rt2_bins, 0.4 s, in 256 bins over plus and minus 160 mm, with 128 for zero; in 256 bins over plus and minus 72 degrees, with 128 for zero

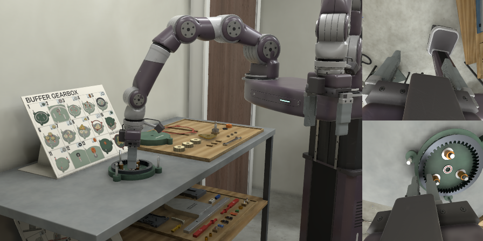R 542 -214 53, 4 -4 -100, -36 -93 2, 19. L 249 341 273, 0 0 -100, 0 -100 0, 94. Base. Camera 973 1089 483, -41 -89 -20, -91 42 1

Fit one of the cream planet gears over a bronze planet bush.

0 88 99 154 128 128 127 204 128 128 128 128 128 128 0 128 128 128
